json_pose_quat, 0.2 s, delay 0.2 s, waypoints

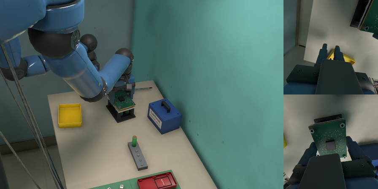R 506 72 82, 0 0 -100, 99 -14 0, 86. L 420 211 102, 0 0 -100, -14 -99 0, 23. Base. Camera -215 -873 1076, 52 58 -63, 79 -61 9
{"right": {"position": [0.506, 0.072, 0.082], "rotation": [0.001, -0.756, -0.655, 0.002], "gripper": 0.086}, "left": {"position": [0.420, 0.211, 0.102], "rotation": [0.001, -0.997, 0.072, 0.000], "gripper": 0.023}, "base": [0.000, 0.000, 0.000]}

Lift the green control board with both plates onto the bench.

{"right": {"position": [0.506, 0.071, 0.108], "rotation": [0.001, -0.759, -0.651, -0.001], "gripper": 0.076}, "left": {"rotation": [0.002, -0.998, 0.070, 0.000]}}
